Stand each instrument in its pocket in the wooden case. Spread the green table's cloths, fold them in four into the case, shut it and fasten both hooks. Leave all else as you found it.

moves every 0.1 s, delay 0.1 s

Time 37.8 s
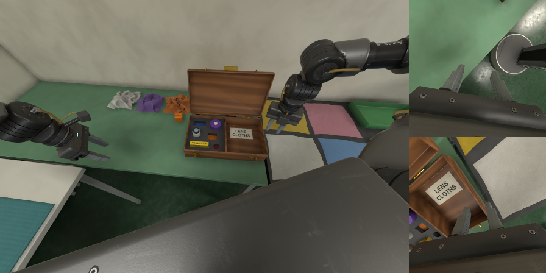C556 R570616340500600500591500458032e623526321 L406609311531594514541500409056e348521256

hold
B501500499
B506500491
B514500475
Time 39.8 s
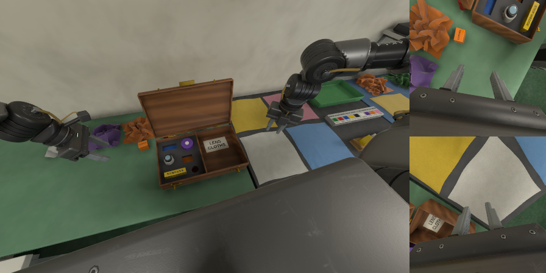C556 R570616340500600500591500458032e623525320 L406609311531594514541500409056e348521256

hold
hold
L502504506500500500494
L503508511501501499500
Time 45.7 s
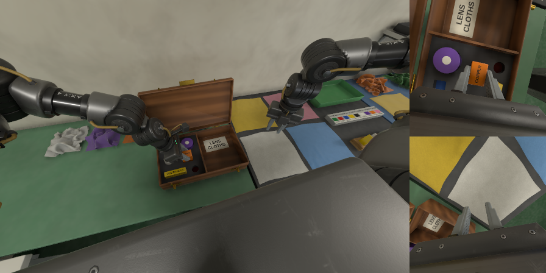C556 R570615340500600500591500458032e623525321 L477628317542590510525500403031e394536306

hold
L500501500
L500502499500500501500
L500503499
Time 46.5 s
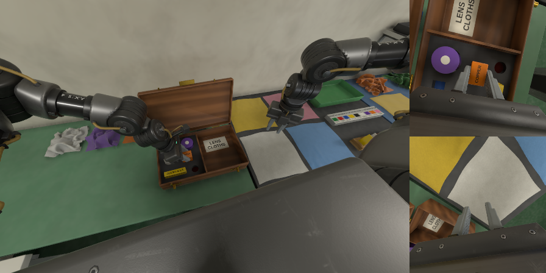C556 R570615340500600500591500458032e623525321 L477630317541591510525500403031e394538306

L500506500
L500505500
L500504500
L500503499
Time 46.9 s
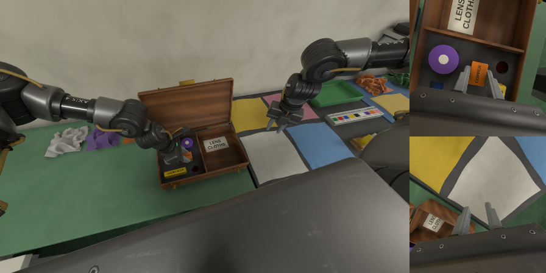C556 R570615340500600500591500458032e623525321 L477633317541591511525500403031e395540306

L500502499
L500502500
L500502500
L500500500
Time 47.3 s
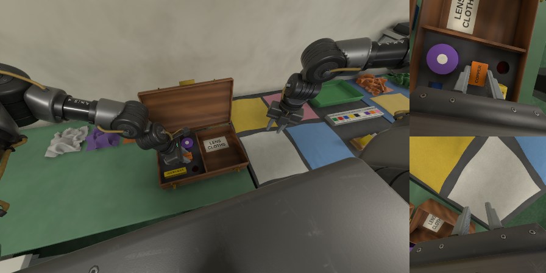C556 R570615340500600500591500458032e623525321 L477634317541591510525500403031e395541306

hold
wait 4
L500500500500500500512
hold
hold
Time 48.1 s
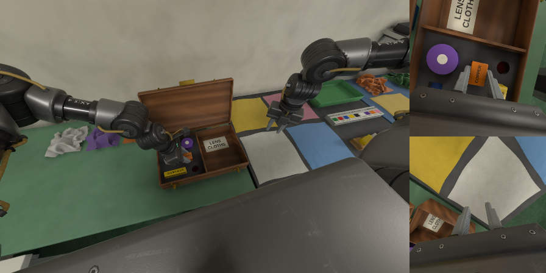C556 R570615340500600500591500458032e623525321 L477634317541591510525500403035e394541306

hold
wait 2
L498493499
L496484499
L492475498
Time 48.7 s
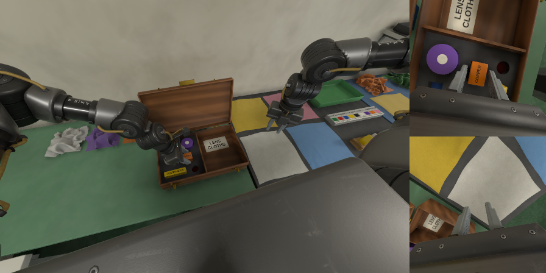C556 R570615340500600500591500458032e623525321 L477633317541591510525500403043e394540306

L486472497500500499500
L472476498501501497500
L459484498501503495500
L452490498501503494500e447499463
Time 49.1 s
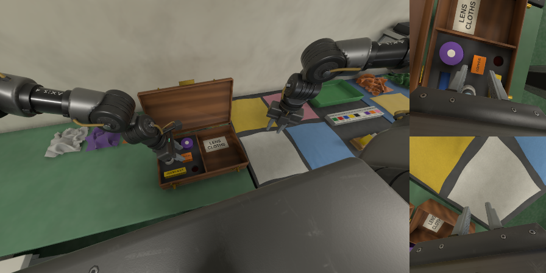C556 R570615340500600500591500458032e623525321 L470623317542590511524500403043e385533301

L450493498501503493500e448501458
L451494498501503493500
L452495499501504494500
L453497504501505493500
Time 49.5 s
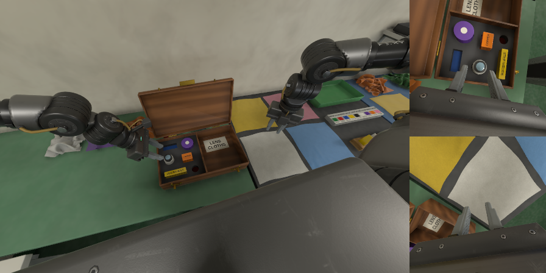C556 R570615340500600500591500458032e624525321 L450619316551585510520500402043e364533284

L457499511501507491500
L464503519500510489500
L471506525500512488500
L476507528500513488500
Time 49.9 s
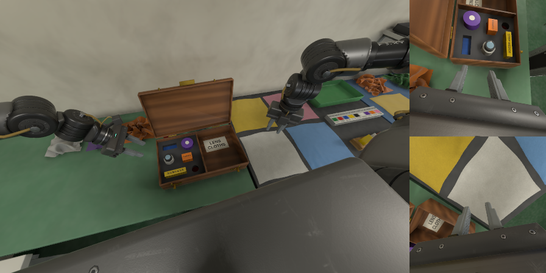C556 R570615340500600500591500458032e624525321 L432619320563578505509499400043e353537271

L478507529500513488500
L481509531500514489500
L485510534500514491500
L496512538500514494500
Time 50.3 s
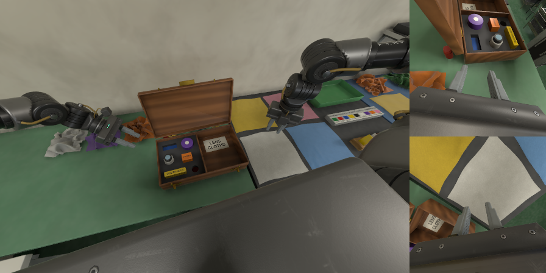C556 R570615340500600500591500458032e623525321 L422622333575566491489499401043e358543280

L507515543500515498500
L516517541500514500500
L520517538500513501500e571534540
L524517526500510501500
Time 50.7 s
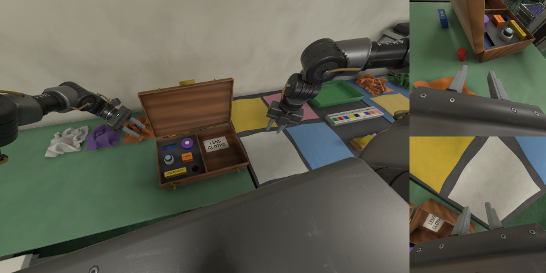C556 R570615340500600500591500458032e623525321 L423628349575561475469500405043e383550301

L527518515500507501500
L524516508500503500500
L519512504500502500500
L511507502
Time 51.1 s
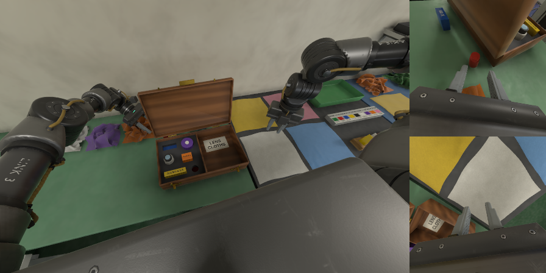C556 R570615340500600500591500458032e623525321 L433634357572561467458500409043e404564308

L505503501
hold
hold
L503502499
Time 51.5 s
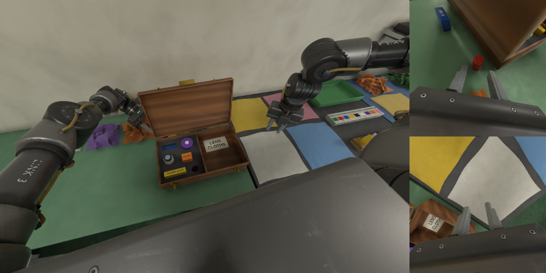C556 R570615340500600500591500458032e623525321 L436636358571562466457500410043e407567308

L506504497
L510507495
L512509494
L514510494
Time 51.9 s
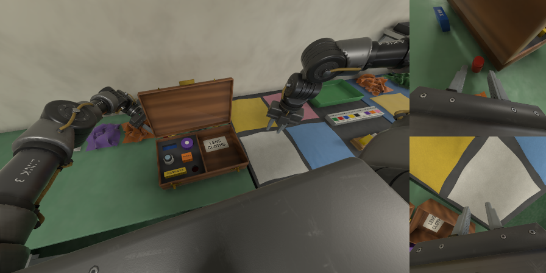C556 R570615340500600500591500458032e623525321 L438638357571562466457500410043e406566308

L514509494
L512507495500501500500
L508505496
L504503498
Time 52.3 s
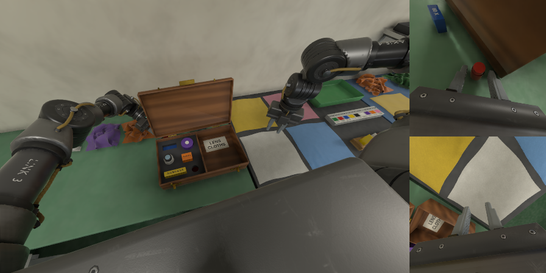C556 R570615340500600500591500458032e623525321 L444641354571561466457500410043e406566308

hold
hold
L500500500500499500460
L500499500500499500460
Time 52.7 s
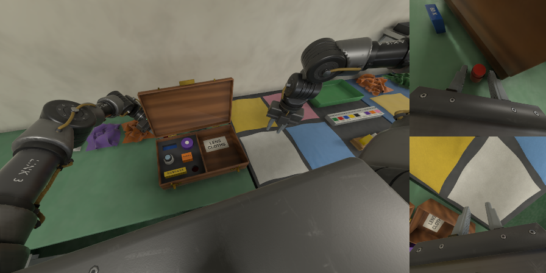C556 R570615340500600500591500458032e623525321 L445642354571562466457500410043e406566308

L500499499501499500460
hold
L500500500500500500472
hold
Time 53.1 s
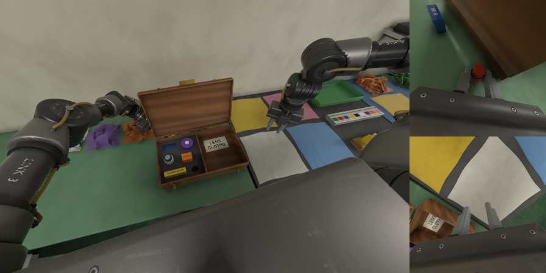C556 R570615340500600500591500458032e623525321 L445642354571562467458501409027e404565308

hold
hold
hold
L494496501
L487492502500499500500
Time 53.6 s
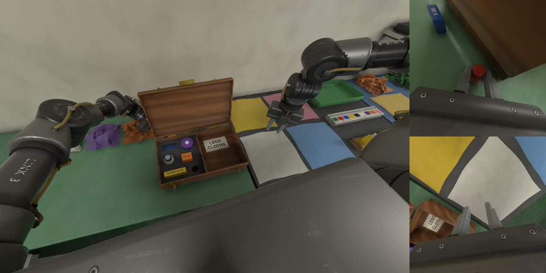C556 R570615340500600500591500458032e623525321 L445642354571562467457500409027e405565308

L477490504500497500500
L470488503500496500500
L464483498500491500500
L464478492500487500500
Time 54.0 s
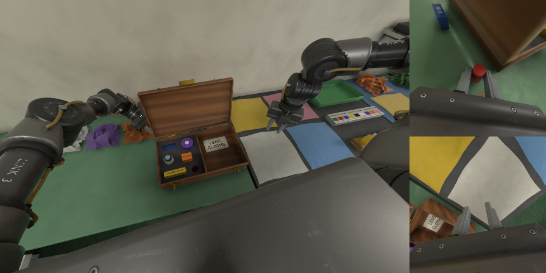C556 R570615340500600500591500458032e623525321 L437638355572562469461500408027e400563307

L467474486500484499500
L474474480500483499500
L486477472500483500500
L496481465500483500500e441489447
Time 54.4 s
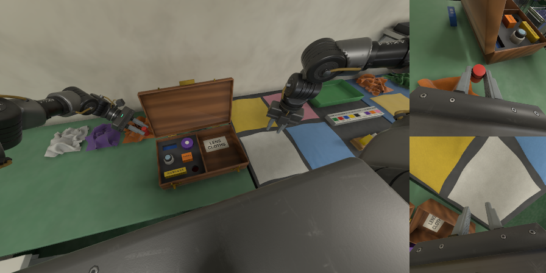C556 R570615340500600500591500458032e624525321 L424629350578561486482500402027e376550296

L501482461500483500500e447497442
L502483460500483500500
L508485459500485499500
L516488459499488499500
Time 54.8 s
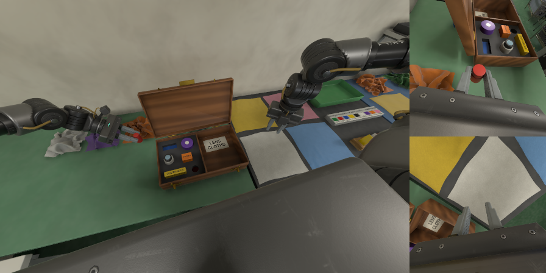C556 R570615340500600500591500458032e623525321 L423621335578562506507501400027e353547272

L525492461499492499500
L532495463500495500500
L535497463500497500500e495503488
L535497464500497499500e498504495
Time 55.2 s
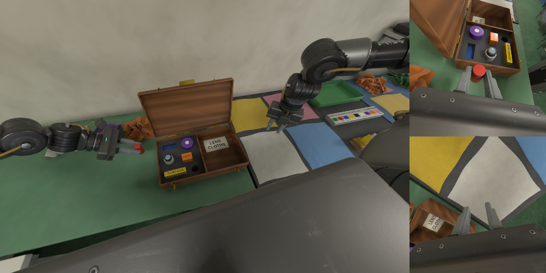C556 R570615340500600500591500458032e623525321 L432618318577562517521501402027e345549258

L537497468500497499500
L540498475500497500500
L546500486
L549500497
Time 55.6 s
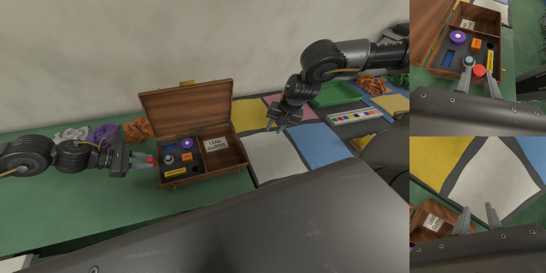C556 R570616340500600500591500458032e623526321 L448617305576562521526501403027e346552259

L551501501e528509547
L550501502e534507548
L550503502
L548506503
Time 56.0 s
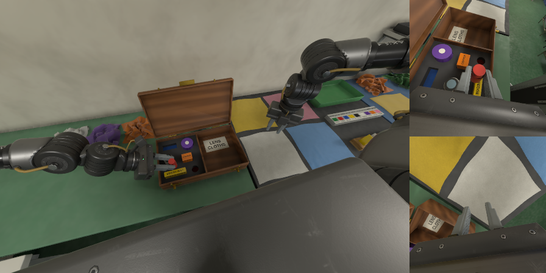C556 R570615340500600500591500458032e623525321 L469617304576562521526500403027e357555277

L537514503
L524521503
L511523502
L503518500
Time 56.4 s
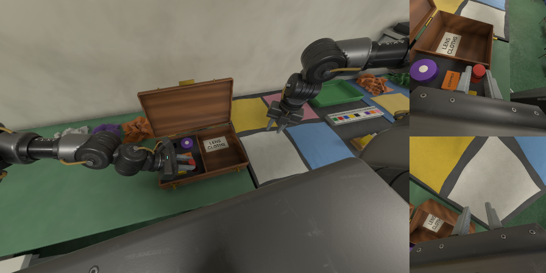C556 R570615340500600500591500458032e623525321 L485623305576562521526501403027e371563290

L500510499
hold
hold
hold
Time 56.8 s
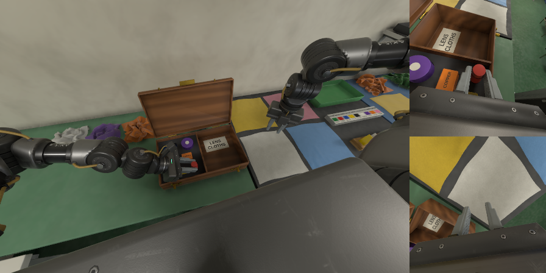C556 R570615340500600500591500458032e623525321 L486628305576562521526501403027e372568289

L499500500
L499501501e501498501
L500503501499500500500e501498502
L501504501
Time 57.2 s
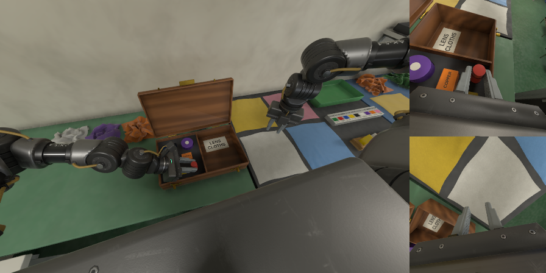C556 R570615340500600500591500458032e623525321 L486628305576562521526501403027e372568289

L500504500
L500505500
L499505500
L499506500
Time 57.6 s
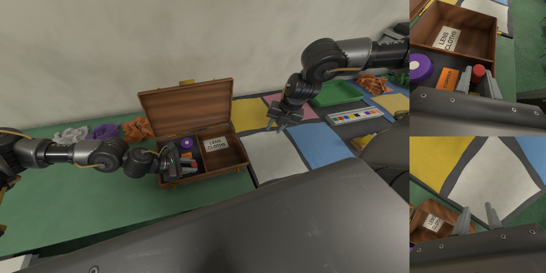C556 R570615340500600500591500458032e623525321 L486630306576562520526500403027e372569290

L499506500
L500505500
L500504500
L499503500
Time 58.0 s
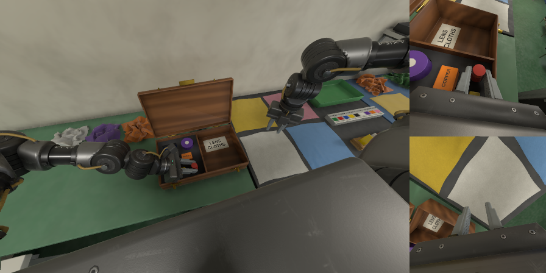C556 R570615340500600500591500458032e623525321 L486632306576562520526500403027e372571289

L499502500
L499502500
L500502500
L500502500
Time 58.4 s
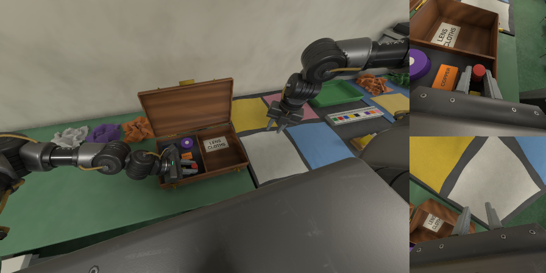C556 R570615340500600500591500458032e623525321 L486633306576562520526500403027e372572289

hold
L500500500
hold
hold
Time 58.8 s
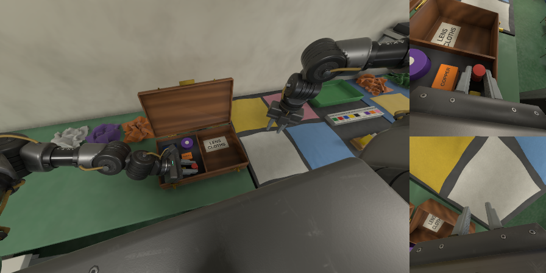C556 R570615340500600500591500458032e623525321 L486633306576562520526500403027e372572289

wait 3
L500500500500500500510
L499500500500500500507
hold
L500500500
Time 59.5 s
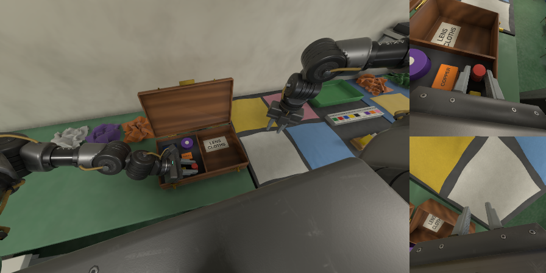C556 R570615340500600500591500458032e623525321 L486633306576562520526500403037e372572289

hold
hold
R500500500500500500540 L500499500
R498500503500499500540 L497494499
R497501507500497500540 L493487498
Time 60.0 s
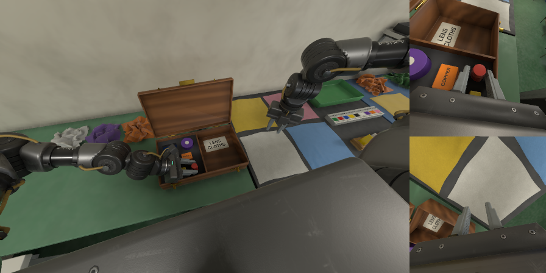C556 R570615340500600500591500458032e623525321 L486633306576562520526500403034e372572289

R495501512500496500540 L487480497500500499500
R493501515500495500500 L481476497501500497500
R491502519500493500500 L473474498502501494500
R490503521500492500500 L465474499502501491500
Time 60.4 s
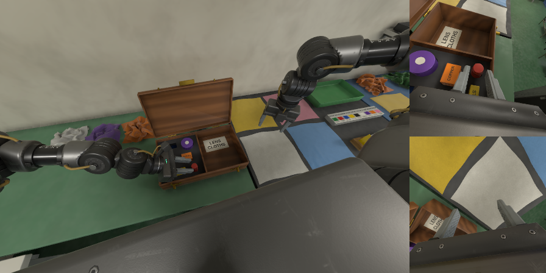C556 R568616345500600499593500463084e620525323 L481626305577560521526500403034e366566285

R490502523501492500500 L460475500503500489500
R490502523501491500500 L459477499503500488500e465493448
R490502523500491500500 L460477500504501487500e470492449
R490503523500492500500 L460477503503501487500e476492453
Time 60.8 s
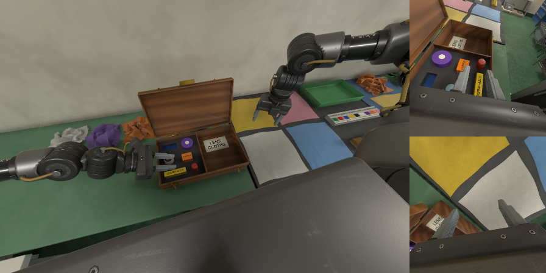C556 R564617354500600500597500475084e614524329 L465615304585548522525500403034e351562266

R490503524501492500500 L461478511502500487500e484494463
R490503524501491500500 L463480520500499486500e490496475
R490503524500491500500 L467482528499499486500
R490503524500492500500 L470484532498499487500
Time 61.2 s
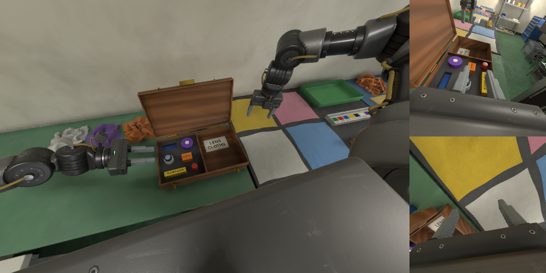C556 R560618364500600500599500487084e607524334 L449606309592530524525498403034e343559250

R490502524501492500500 L471485534497499488500
R490502523501492500500 L471485534497499487500
R490502523500491500500 L471484535498499487500
R490503523500492500500e483507510 L472485535497499488500
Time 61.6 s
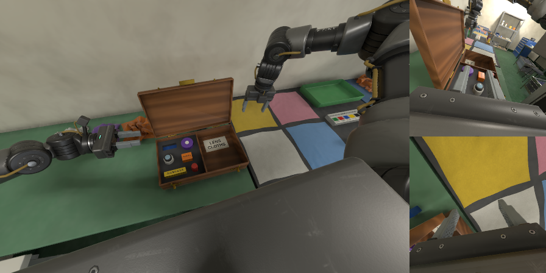C556 R556619374500600500600500499084e599524339 L436599323596513524525489404034e343561250

R490503524500492500500e482508510 L479486539496499490500
R491503523501492500500e480503509 L488489542495499493500
R492503521501492500500 L497491540495499496500
R493502517500494500500 L501494534496499498500
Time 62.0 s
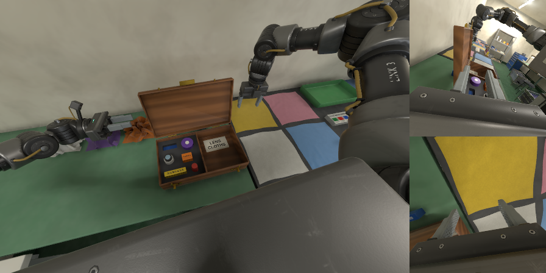C556 R551620384500600500599500512084e590526343 L427593339597501524524480405034e347566257

R494501513500495500500 L502495526497499499500
R496500509 L502497518498499499500
R498500504501498500500 L501498509
L501500503499500500500
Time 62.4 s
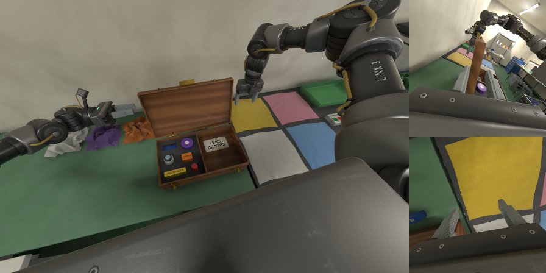C556 R549621390500600500598500519084e584527345 L427591351597500525524475406034e352568266

hold
hold
L504500501
L508500502
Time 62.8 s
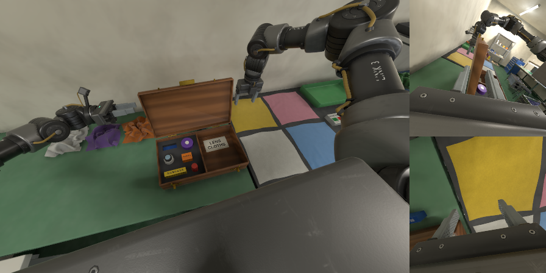C556 R549621390500600500598500520084e584527346 L427591352597500525524474406034e353568267

L514499503
L519499504
L520500505500499500500
L519500505
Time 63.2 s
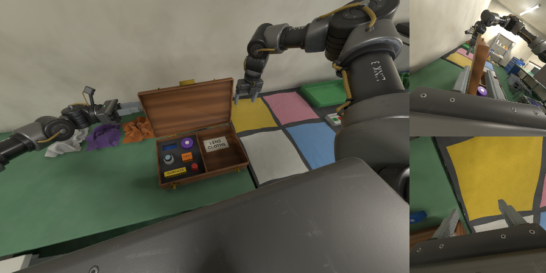C556 R549621390500600500598500520084e584527346 L433591353597500525524474406034e354568269

L516500504
L511500503
L506500501
L502500500
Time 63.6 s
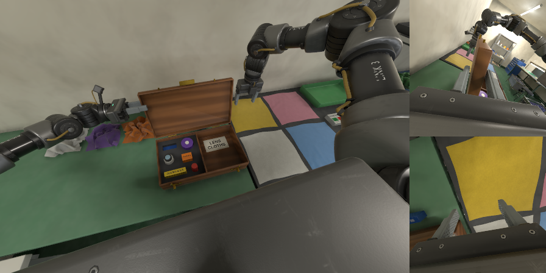C556 R549621390500600500598500520084e584527346 L440591355597500525524474407034e357569272

hold
hold
L499500500500500500494
hold
L500499498502500501500
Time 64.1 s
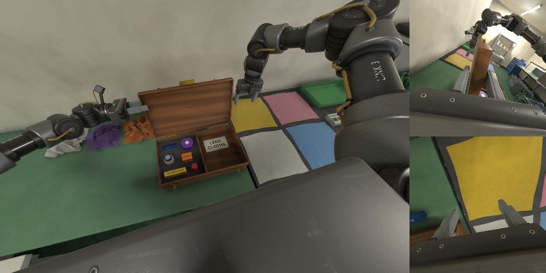C556 R549621390500600500598500520084e584527346 L440591355597500525525474407034e357569272

L502498494504500501500
L503497490507500502500
L504496487509501502500
L504496484511500503500
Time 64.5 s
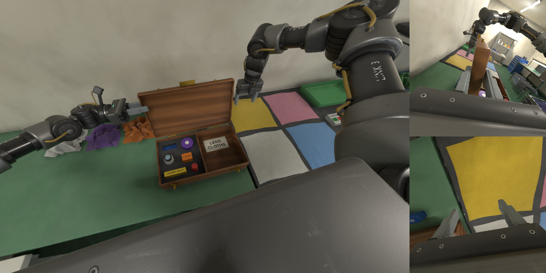C556 R549621390500600500598500520084e584527345 L441590352597500525525481405028e356568271

L505495481512500503500
L505496479513500504500
L505497479513501504500
L505499480513501503500e493493491
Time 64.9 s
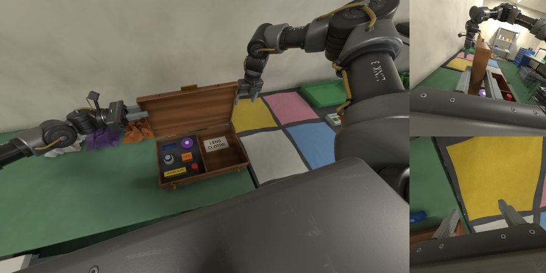C556 R549621390500600500598500520084e584527346 L443589344597500526526500403028e352566267

L505500480513500503500
L505501480514500504500
L505502480514500504500
L506503480513501503500
